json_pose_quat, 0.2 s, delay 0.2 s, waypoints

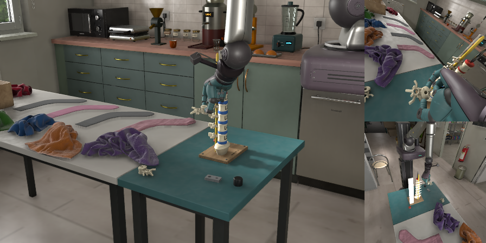R 448 34 192, 22 10 -97, 57 -82 5, 15, tips 17 26 107, 17 66 108, 6 45 63, -11 43 56, -22 42 51. Base. Camera -64 1127 561, 45 -83 -32, -88 -47 -1
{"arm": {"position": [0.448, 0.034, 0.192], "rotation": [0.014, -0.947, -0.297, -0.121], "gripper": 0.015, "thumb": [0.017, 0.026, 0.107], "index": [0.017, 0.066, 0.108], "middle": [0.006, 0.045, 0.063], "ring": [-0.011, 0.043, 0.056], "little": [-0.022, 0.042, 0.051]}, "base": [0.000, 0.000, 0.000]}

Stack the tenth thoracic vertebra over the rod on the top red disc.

{"arm": {"position": [0.453, 0.003, 0.302], "rotation": [-0.001, -0.984, -0.132, -0.120], "gripper": 0.000, "thumb": [0.017, 0.033, 0.104], "index": [0.019, 0.058, 0.104], "middle": [0.006, 0.044, 0.064], "ring": [-0.010, 0.043, 0.056]}}
